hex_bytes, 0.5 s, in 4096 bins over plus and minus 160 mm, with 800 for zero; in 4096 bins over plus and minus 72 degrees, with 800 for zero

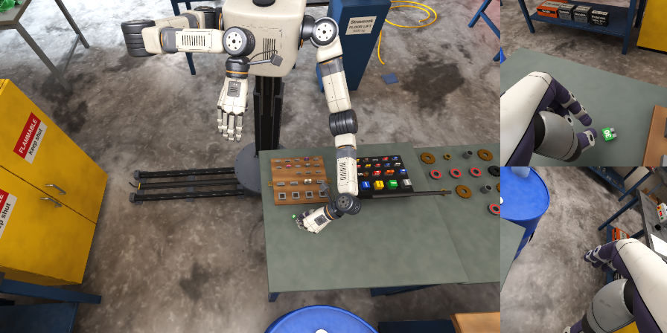R -53 639 525, 0 100 0, -21 0 -98, 96, tips 15 -12 123, 21 106 124, 4 106 125, -13 107 122, -28 104 102. L 165 1087 383, -35 86 37, 70 -2 71, 0, tips 15 -37 123, 16 -56 124, 6 -43 74, -10 -40 65, -22 -39 59. Base. Camera 2019, -3 86 50, 100 4 0

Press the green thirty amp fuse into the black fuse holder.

8008008008008008000008008008008008008008008008008008008008008008007CA7FB82F80885483EFB7800800800800800800800800800800800800800800800800800800
